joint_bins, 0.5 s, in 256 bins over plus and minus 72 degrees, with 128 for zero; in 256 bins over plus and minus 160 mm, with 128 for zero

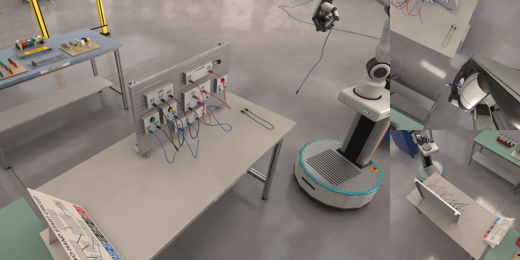R joints 43 0 75 -34 148 -13, 430 -129 578, 2 87 -49, 24 -48 -84, 0, tips 24 51 155, 26 78 157, 9 64 89, -15 61 80, -31 59 72. Torso joints 531. Base. Camera 1791 898 1093, -36 -69 -63, -89 45 1

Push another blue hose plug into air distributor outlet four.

128 128 128 128 128 128 0 128 128 128 128 129 129 128 128 128 128 128 128 128 128 128 128 146 171 121
